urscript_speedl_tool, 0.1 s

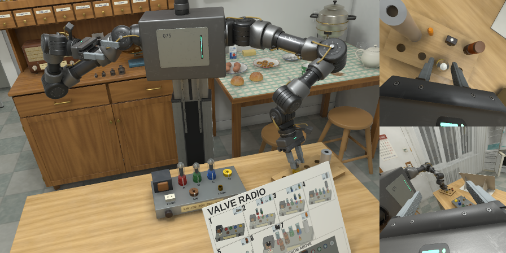R -325 389 1185, 96 7 -27, -27 2 -96, 110. L 364 847 1041, 27 91 -33, -76 -1 -65, 42. Base. Camera 912, -4 53 85, 100 7 0

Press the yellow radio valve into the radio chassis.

speedl(in_tool([0.000, 0.000, 0.000, 0.00, 0.00, 0.00]), a=5) # right
rq_move(0) # right
speedl(in_tool([0.000, 0.000, 0.000, 0.00, 0.00, 0.00]), a=5) # left
rq_move(157) # left
set_base([0.000, 0.000, 0.00])
